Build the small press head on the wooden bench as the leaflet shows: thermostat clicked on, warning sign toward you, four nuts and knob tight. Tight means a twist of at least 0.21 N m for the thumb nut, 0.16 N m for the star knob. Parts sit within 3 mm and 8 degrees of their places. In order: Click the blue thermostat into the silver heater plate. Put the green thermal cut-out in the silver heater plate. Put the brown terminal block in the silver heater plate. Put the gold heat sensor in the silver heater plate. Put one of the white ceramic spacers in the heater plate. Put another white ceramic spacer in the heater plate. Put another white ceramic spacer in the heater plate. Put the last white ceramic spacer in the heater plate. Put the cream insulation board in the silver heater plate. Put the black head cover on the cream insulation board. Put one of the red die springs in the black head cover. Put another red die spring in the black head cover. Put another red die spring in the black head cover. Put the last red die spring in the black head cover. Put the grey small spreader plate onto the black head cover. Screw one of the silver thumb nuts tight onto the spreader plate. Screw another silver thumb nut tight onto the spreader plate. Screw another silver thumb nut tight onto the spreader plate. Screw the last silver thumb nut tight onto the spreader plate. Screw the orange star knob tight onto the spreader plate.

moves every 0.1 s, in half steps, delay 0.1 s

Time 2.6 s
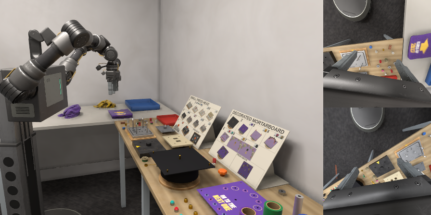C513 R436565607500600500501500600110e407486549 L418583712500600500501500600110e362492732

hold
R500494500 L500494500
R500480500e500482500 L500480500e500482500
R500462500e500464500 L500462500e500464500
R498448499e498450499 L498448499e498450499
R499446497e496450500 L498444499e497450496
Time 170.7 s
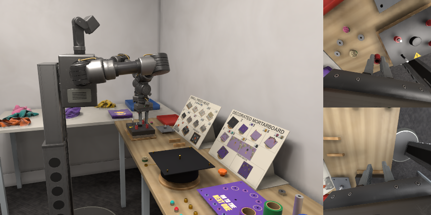C513 R480616617500600500417500444029e504521568 L461619703501600500466501406017e432525747

L465500407
L478494436
L487506463
L492524480
L497524492
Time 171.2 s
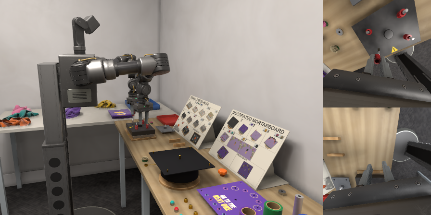C513 R480616617500600500417500444029e504521568 L455620685500600500466500406017e443528739

hold
L500500500
hold
hold
hold
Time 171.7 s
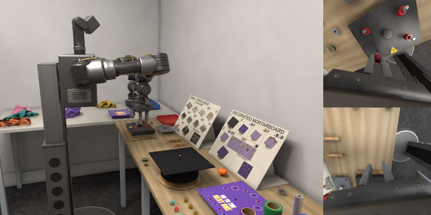C513 R480616617500600500417500444029e504521568 L454622685500600500466500406017e443529739

hold
L500502500
L500504500
L500508500
L500508500
L500508500
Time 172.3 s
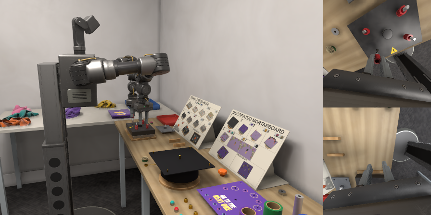C513 R480616617500600500417500444029e504521568 L454623685500600500466500406017e443530739

L500508500
L500508500
L500508500
L500506500
hold
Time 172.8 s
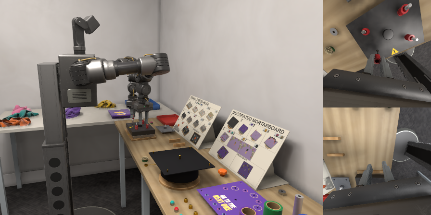C513 R480616617500600500417500444029e504521568 L454625685500600500466500406017e443532739

hold
hold
L500526500
L501550498e505534494
L500558500
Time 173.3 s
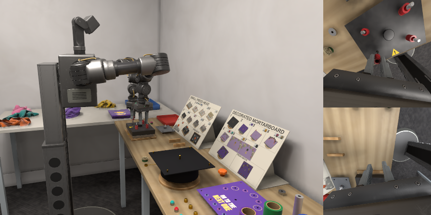C513 R480616617500600500417500444029e504521568 L454630685499600500466500406017e444535738

L500544500
L498524499
hold
hold
hold
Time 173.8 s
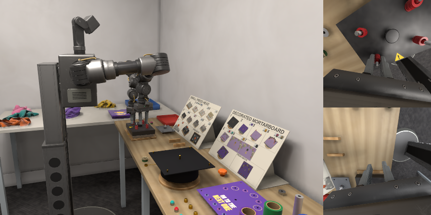C513 R480616617500600500417500444029e504521568 L454636685500600500466500406017e444539738

hold
L500502500500500500514
L500502500500500500511
hold
hold
hold
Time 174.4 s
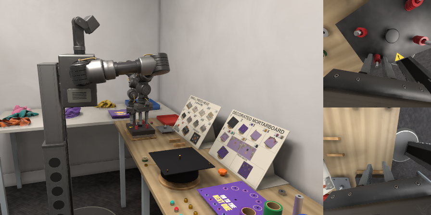C513 R480616617500600500417500444029e504521568 L454636685500600500466500406028e444540738

hold
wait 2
R511500481 L500472500
R524500465 L506444501
R531498455 L532422502
R527498458 L564424505500502500510
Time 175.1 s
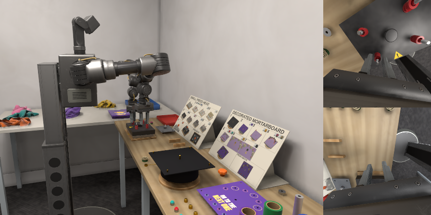C513 R482616613500600500417500444029e506520562 L455629685500600500466500406028e444533738

R517500475 L602446510
L627474518500504500500e529468468
R501500503 L642496520
L644506519500504500500
R501500498 L644518515
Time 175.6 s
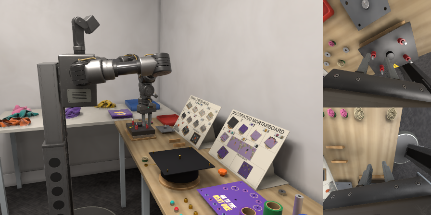C513 R485615609500600500417500444029e507520558 L483620688500600500464499407038e451526730

L638528514501504498500
L624550514
L603568512
L564572509501502498500
L529560505
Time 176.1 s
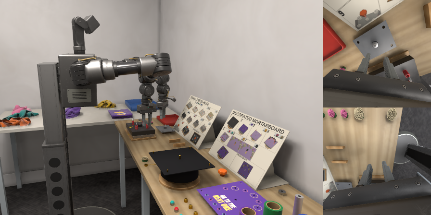C513 R485616609500600500417500444029e507520558 L513631691499600499462499407038e463536712

L504536502
L497516501
hold
hold
hold
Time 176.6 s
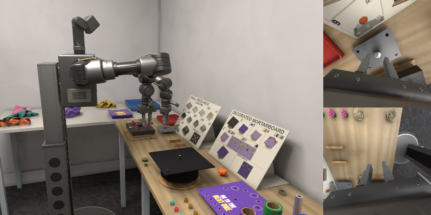C513 R485615609500600500417500444029e507520558 L514637691500600500461500408038e464539710

hold
L500500500
hold
hold
L498518499
L496538500
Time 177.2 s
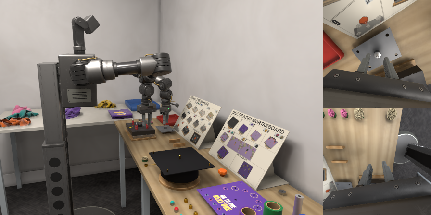C513 R485615609500600500417500444029e507520558 L515638691500600500461500408038e464540710

L494548499
L497542501
L500526500
hold
L501500498
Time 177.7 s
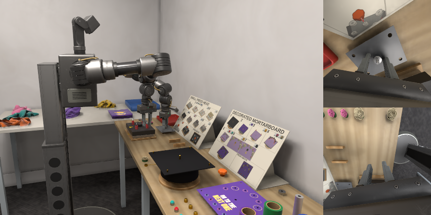C513 R485616609500600500417500444029e507520558 L514646691500600500461500408038e464545708

L498500499502500501480
hold
hold
hold
hold
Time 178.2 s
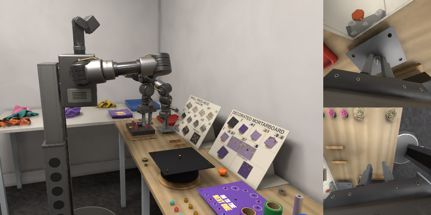C513 R485616609500600500417500444029e507520558 L514646691500600500461500408023e464545708

hold
hold
L500500500501500498492
hold
hold
L500500500500500500500
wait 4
L500470500
L495438497
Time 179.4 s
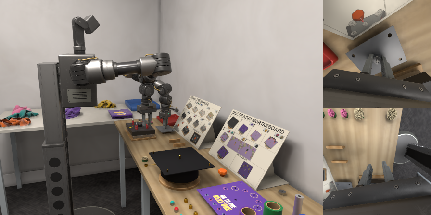C513 R485616609500600500417500444029e507520558 L514646691500600500461500408023e464545708

L482396491
L457378483
Re500498500 L425382472e465414563
L396404463e459428560
L373436454e460446554
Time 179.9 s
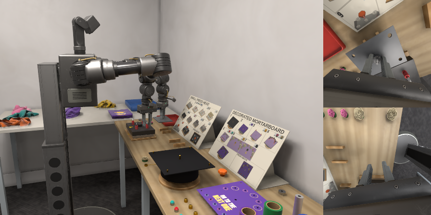C513 R486616609500600500417500444029e506520558 L504622687501600501461501408023e458526721

L364462451499500502500e468456538
L361488448e480474523
L372510453e491500514
L409528467e501522503
L449538482e505530498
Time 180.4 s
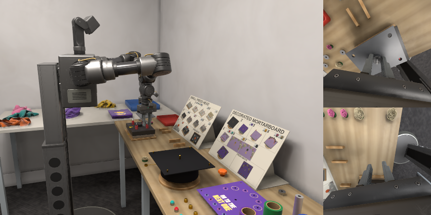C513 R485615609500600500417500444029e506520558 L472617676501600500461501408023e453523727

L481530493
L495512497
hold
hold
hold
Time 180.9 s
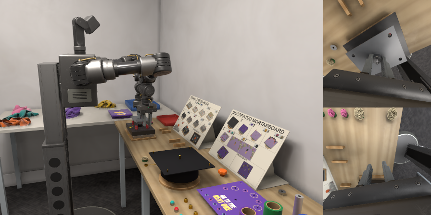C513 R486616609500600500417500444029e506520558 L468622675500600500461500408023e454526727

hold
hold
hold
L498502499
L498504499
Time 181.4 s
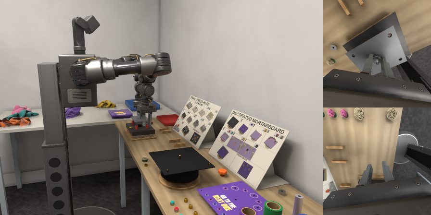C513 R486616609500600500417500444029e506520558 L468622675500600500461500408023e454526727

L498508499
L500508500
L500508500
L500508500
L498508499
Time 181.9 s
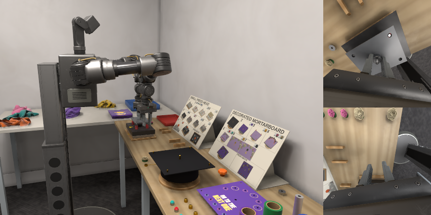C513 R485616609500600500417500444029e506520558 L468625675500600500461500408023e454528726

L498508499
L500508500
L500506500
hold
hold
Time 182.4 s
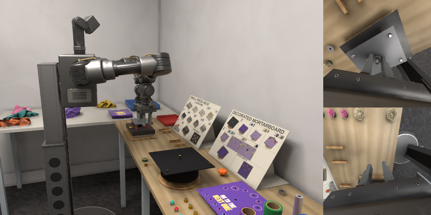C513 R485616609500600500417500444029e506520558 L468627675500600500461500408023e454530726

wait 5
L498500499
L496502500
L496502498
L501500498
L504500497
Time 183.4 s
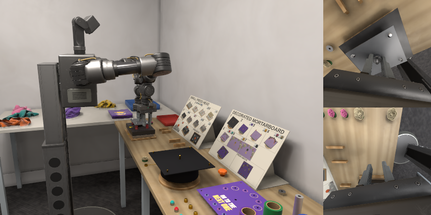C513 R485616609500600500417500444029e506520558 L468628675500600500461500408023e454530726

L502502501
hold
L496500498
L497500496
L501502498
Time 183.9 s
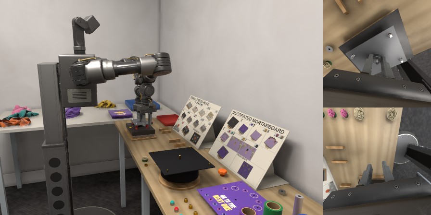C513 R485616609500600500417500444029e506520558 L468628675500600500461500408023e455531726

L502502501
L499500502
L497500501
hold
L500500500
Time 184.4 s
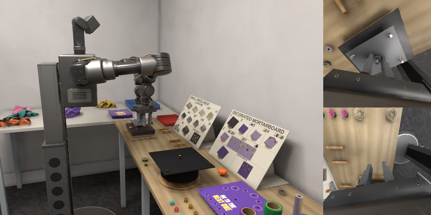C513 R485616609500600500417500444029e506520558 L468629675500600500461500408023e454532726

hold
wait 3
L499500497
L499502497498500499500
hold
hold
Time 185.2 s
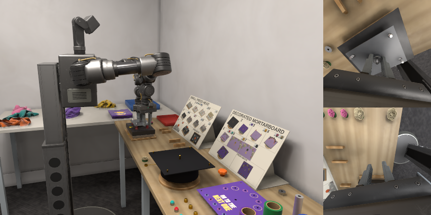C513 R485615609500600500417500444029e506520558 L468629675500600500461500408023e454532726

hold
L500498500500500500500
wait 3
L500500500500500500515
L500500500500500500511
hold
hold
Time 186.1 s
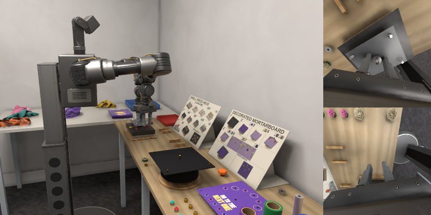C513 R485615609500600500417500444029e506520558 L468629675500600500461500408035e454532726

hold
hold
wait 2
L498474499
L500448504500496500500
L504436533500468500500
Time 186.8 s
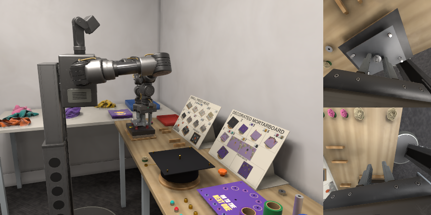C513 R486616609500600500417500444029e506520558 L468625675500600500462500408034e454528727

L509446564499434502510
L513468588499410502500
L513488596500404500500e440490560
L512504599500402500500e440500555
L513508597500402500500
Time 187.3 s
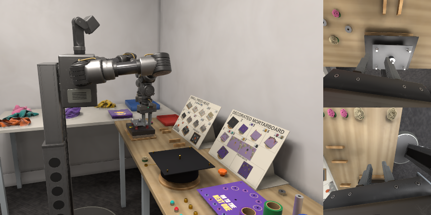C513 R485616609500600500417500444029e506520558 L471618695500600499531499405044e440524741

L514516598500400500500
L513528596502402501500
L513552597502400501500
L513574593502408501500
L510602576501426498500e487562509
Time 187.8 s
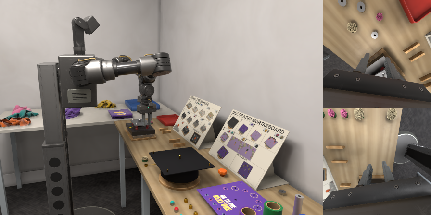C513 R485615609500600500417500444029e506520558 L475627719500600499591500460044e430532749

L506614552501448498500e499566497
L504602524501474498500
L501572507501490498500
L501540498
hold
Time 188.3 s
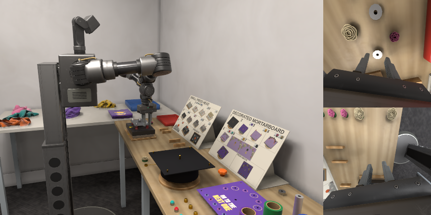C513 R485616609500600500417500444029e507520558 L475648726500600500599500484044e430544748

hold
hold
hold
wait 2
L500518504
L501534507500500500480
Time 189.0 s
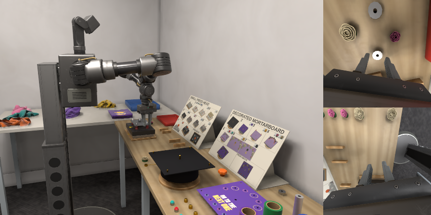C513 R485615609500600500417500444029e506520558 L476649726501600500599499483044e430545748

L499532506
hold
hold
L498498499502500501491
hold
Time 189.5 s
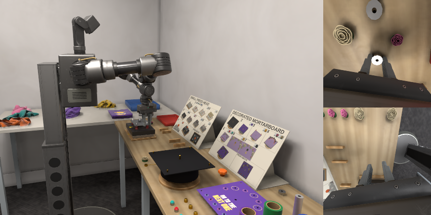C513 R485615609500600500417500444029e507520558 L475654727500600500599500483028e431547747

hold
hold
L501474498498498499500
L499444493498492499500
L499414479500476500500
L496406462499456502500e496450509
